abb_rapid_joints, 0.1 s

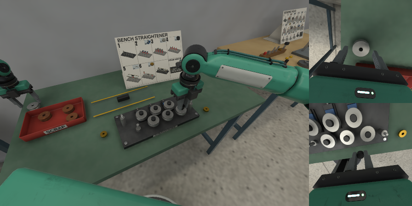R joints 92 24 -85 107 93 -95 46, 511 -31 132, 0 0 -100, 60 -80 0, 20. L joints 89 87 -96 73 92 -83 22, 463 762 40, 0 0 -100, 59 -80 0, 72. Torso joints 584. Camera 134 18 526, 68 13 -72, 19 -98 0
T_ROB_R: MoveAbsJ [91.9,24.5,-85.0,107.2,93.4,-94.6,46.1], vmax, fine, tool0;
T_ROB_R: g_MoveTo 19.7;
T_ROB_L: MoveAbsJ [88.9,87.3,-95.5,72.8,92.0,-83.4,21.9], vmax, fine, tool0;
T_ROB_L: g_MoveTo 72.1;
Set_torso [584.4];

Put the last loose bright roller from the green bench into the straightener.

T_ROB_R: g_MoveTo 7.7;
T_ROB_L: MoveAbsJ [87.0,86.9,-96.4,72.6,92.9,-80.8,21.9], vmax, fine, tool0;
